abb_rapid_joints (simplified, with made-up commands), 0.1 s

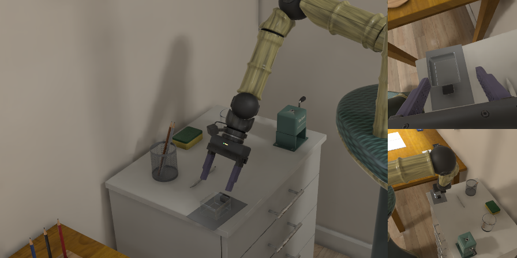R joints -30 76 35 105 50 1 39, 229 473 82, -35 45 -82, 77 64 2, 79. Torso joints 828. Camera -1082 706 986, 87 -12 -48, -16 -99 -5
MoveAbsJ [-30.2,75.8,34.9,105.4,50.1,1.0,39.3], v10, fine, tool0;
g_MoveTo 78.9;
Set_torso [828.3];

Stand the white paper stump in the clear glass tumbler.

MoveAbsJ [-43.1,67.4,20.3,101.8,53.4,8.0,45.9], v600, fine, tool0;
g_MoveTo 75.9;
